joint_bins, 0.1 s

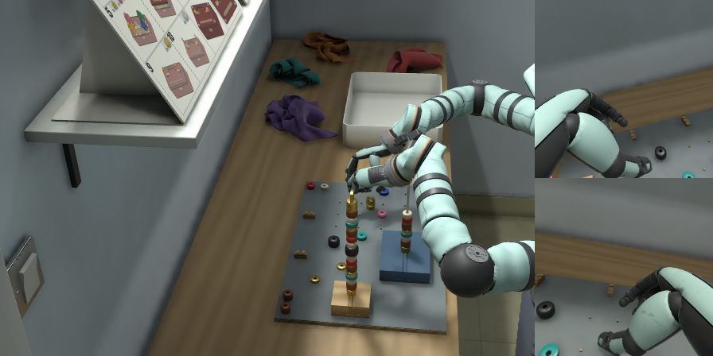R joints 73 71 -43 117 75 -77 118, 617 -162 109, 17 54 -83, 95 -32 -1, 24, tips 13 14 104, 13 64 105, 5 37 62. L joints 109 59 -62 113 88 -86 131, 593 20 217, 12 -53 -84, -98 -20 -2, 29, tips 13 -10 105, 13 -68 105, 5 -37 62. Torso joints 98. Base. Camera 516 1463 1176, 17 -83 -54, -98 -16 -5

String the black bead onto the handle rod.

126 128 128 118 123 129 129 77 128 128 128 128 128 128 128 128 128 123 118 128 114 121 138 114 92 128 128 128 128 128 128 128 128 128 128 128 128 128
